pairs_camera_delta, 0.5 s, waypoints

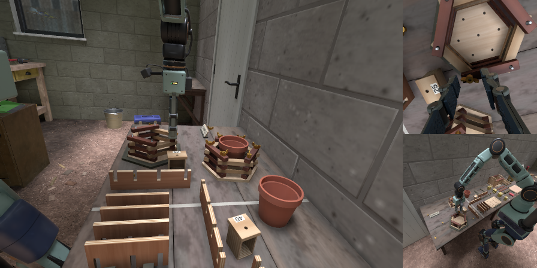R -91 -14 628, -8 92 38, -15 -39 91, 38. Base. Camera 334, 8 -92 -38

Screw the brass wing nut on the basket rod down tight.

position x=+0 y=+0 z=+0 rotation rx=+3.6 ry=-40.8 rz=-16.9 grip=-31 | base forward=+0 left=+0 turn_left=+0.0
